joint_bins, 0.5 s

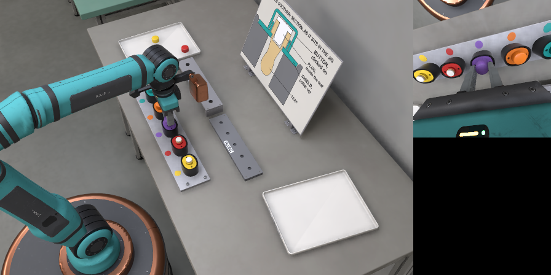R joints -31 -22 123 0 78 16, 378 194 923, 1 0 -100, -28 96 0, 27. Camera 407 -778 2003, 6 63 -78, 99 -13 -4

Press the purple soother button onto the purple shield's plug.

128 129 132 128 123 128 0
